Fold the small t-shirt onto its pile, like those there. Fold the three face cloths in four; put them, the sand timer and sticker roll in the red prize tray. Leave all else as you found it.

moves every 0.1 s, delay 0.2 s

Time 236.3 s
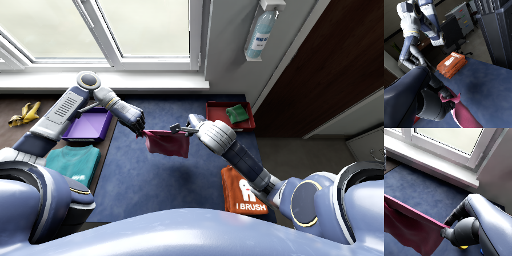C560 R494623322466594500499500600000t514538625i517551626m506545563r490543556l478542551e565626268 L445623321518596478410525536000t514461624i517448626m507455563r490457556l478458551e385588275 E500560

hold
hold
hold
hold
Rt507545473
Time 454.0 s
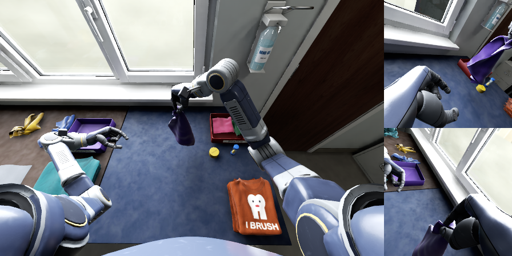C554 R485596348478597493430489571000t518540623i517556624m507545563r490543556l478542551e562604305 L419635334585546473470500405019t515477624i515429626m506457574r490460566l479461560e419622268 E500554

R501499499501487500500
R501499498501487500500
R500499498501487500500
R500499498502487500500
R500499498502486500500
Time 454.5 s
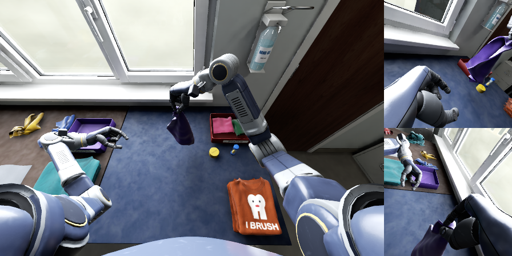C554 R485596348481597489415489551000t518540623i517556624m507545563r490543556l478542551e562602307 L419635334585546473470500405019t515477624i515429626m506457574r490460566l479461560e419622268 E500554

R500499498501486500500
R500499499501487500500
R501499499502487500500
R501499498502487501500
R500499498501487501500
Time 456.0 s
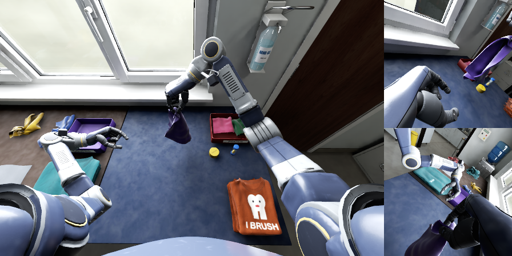C554 R484596347491599486403488477000t519540623i516555624m507545563r490543556l478542551e556591315 L419635334585546473470500405019t515477624i515429626m506457574r490460566l479461560e419622268 E500554

R501499499501493500500
R502500499501495500500
hold
hold
hold
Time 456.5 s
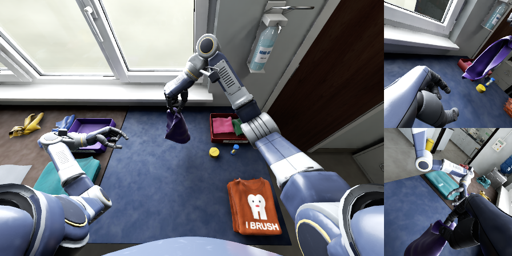C554 R484596347493599487408488463000t520540623i516555624m507545563r490543556l478542551e553587317 L419635334585546473470500405019t515477624i515429626m506457574r490460566l479461560e419622268 E500554

hold
hold
hold
hold
hold
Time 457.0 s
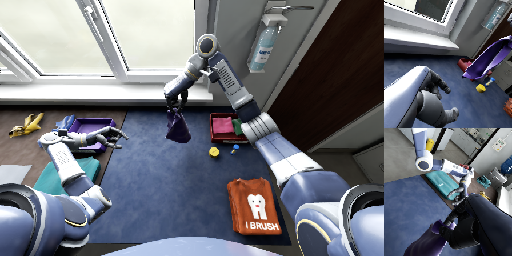C554 R484596347493599487408488464000t520540623i516555624m507545563r490543556l478542551e553587317 L419635334585546473470500405019t515477624i515429626m506457574r490460566l479461560e419622268 E500554

hold
hold
hold
hold
hold
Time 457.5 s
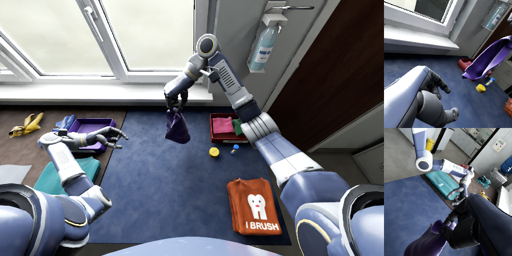C554 R484596347493599486408488464000t520540623i516555624m507545563r490543556l478542551e553587317 L419635334585546473470500405019t515477624i515429626m506457574r490460566l479461560e419622268 E500554

hold
hold
hold
hold
hold
hold
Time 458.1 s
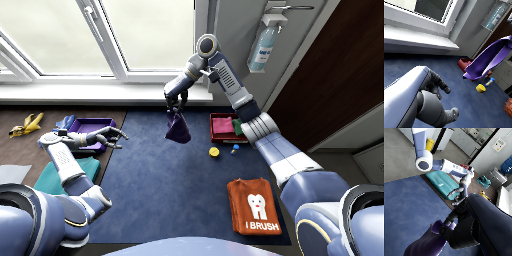C554 R484596347493599486408488464000t520540623i516555624m507545563r490543556l478542551e553587317 L419635334585546473470500405019t515477624i515429626m506457574r490460566l479461560e419622268 E500554

hold
hold
hold
hold
hold
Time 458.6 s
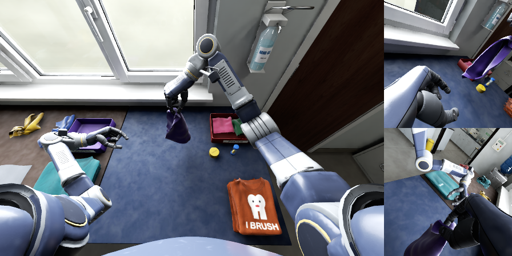C554 R484596347493599486408488464000t520540623i516555624m507545563r490543556l478542551e553587317 L419635334585546473470500405019t515477624i515429626m506457574r490460566l479461560e419622268 E500554

hold
hold
hold
hold
L505499502501500499500t500499500i500501499
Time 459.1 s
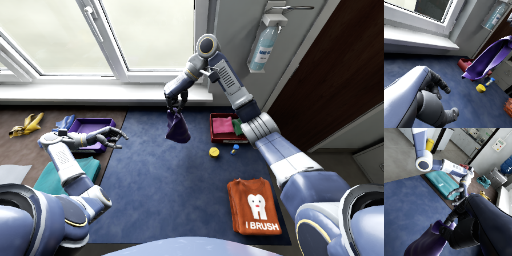C554 R484596347493599486408488464000t520540623i516555624m507545563r490543556l478542551e553587317 L419635334585546473470500405019t515477624i515429626m506457574r490460566l479461560e419622268 E500554

L509499505501500498500
R501499499 L515500509501501497500i500501500
L520500512502501496500
L525500513503502494500
L530501514504502493500
L533501513504502492500
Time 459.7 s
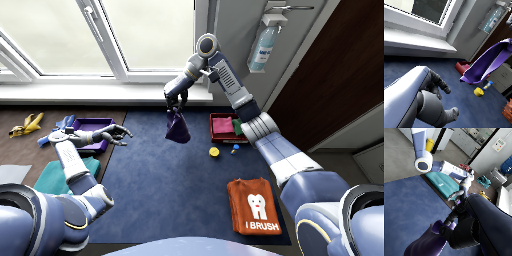C554 R484596347493599486408488464000t520540623i516555624m507545563r490543556l478542551e553587317 L425635338587542473469503405018t515476624i515430626m506457574r490460566l479461560e421622269 E500554

L534502511504502492500
L534502508504502492500
L535502506504502492500
L535503504504502492500
L536503502504502492500
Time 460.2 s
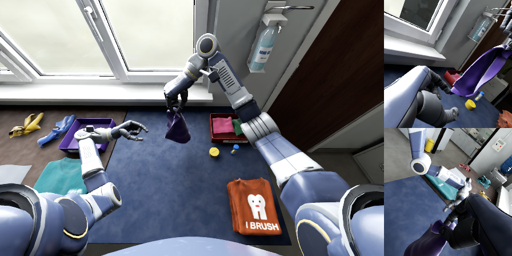C554 R484596347493599487408488464000t520540623i516555624m507545563r490543556l478542551e553587317 L442636345591531472466515407018t515476624i515430626m506457574r490460566l479461560e427624271 E500554

L536503499503502494500
L535503496502501496500
L529502493
L524502491
L518501492500500500500
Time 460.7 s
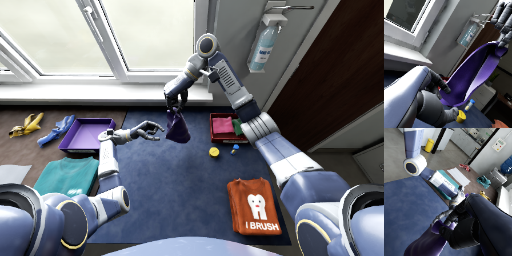C554 R484596347493599486408488464000t520540623i516555624m507545563r490543556l478542551e553587317 L461638346593521470465525410018t515476624i515430626m506457574r490460566l479461560e434626269 E500554

L512501493
L506500496
hold
hold
hold
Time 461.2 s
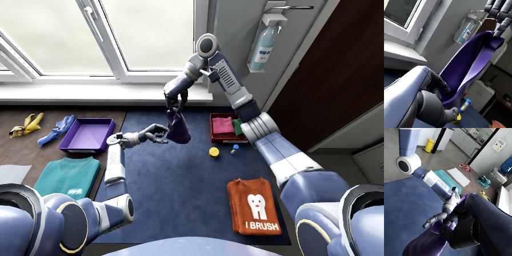C554 R484596347493599486408488464000t520540623i516555624m507545563r490543556l478542551e553587317 L470639343593521470465525410018t515476624i515430626m506457574r490460566l479461560e438628264 E500554

hold
hold
L500500499
hold
hold
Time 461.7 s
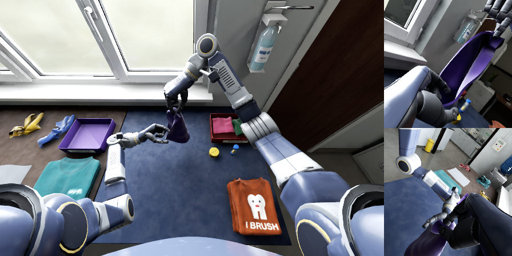C554 R484596347493599486408488464000t520540623i516555624m507545563r490543556l478542551e553587317 L470639343593521470465525410018t515476624i515430626m506457574r490460566l479461560e438628264 E500554

L500499499
hold
hold
hold
hold
